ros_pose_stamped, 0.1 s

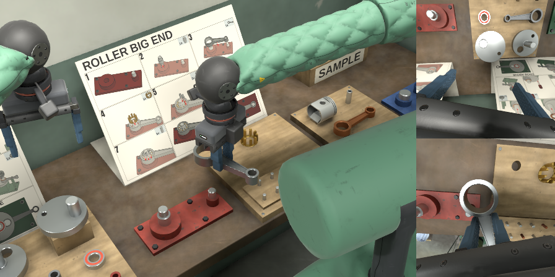R 593 95 954, 0 -1 -100, 55 -84 1, 25. L 629 431 1083, 2 5 -100, -2 100 5, 110. Camera -211 351 1743, 73 -21 -65, -31 -95 -5
right_pose: {position: {x: 0.5928, y: 0.0951, z: 0.9539}, orientation: {x: 0.958, y: 0.287, z: 0.001, w: 0.003}}
right_gripper: {position: 0.0247}
left_pose: {position: {x: 0.6293, y: 0.4307, z: 1.0835}, orientation: {x: -0.009, y: 1.000, z: 0.023, w: 0.010}}
left_gripper: {position: 0.1100}

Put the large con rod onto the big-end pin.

right_pose: {position: {x: 0.5770, y: 0.1325, z: 0.9572}, orientation: {x: 0.889, y: 0.459, z: 0.000, w: -0.001}}
right_gripper: {position: 0.0000}
left_pose: {position: {x: 0.6285, y: 0.4317, z: 1.0828}, orientation: {x: -0.009, y: 1.000, z: 0.023, w: 0.008}}
